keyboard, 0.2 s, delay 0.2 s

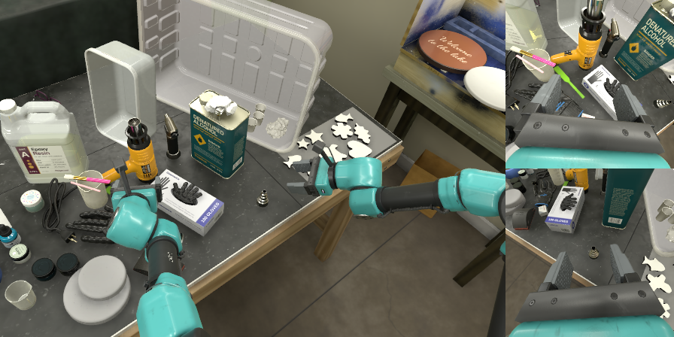R 202 870 688, -83 49 27, 26 -10 96, 62. L -207 839 604, -13 48 87, 99 -4 16, 86. Camera 1045, 7 77 63, 100 -9 0

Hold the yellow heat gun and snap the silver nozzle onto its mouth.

R> a13 f24 w9 k1 q2 j3 L> a7 f20 w31 i4 e1
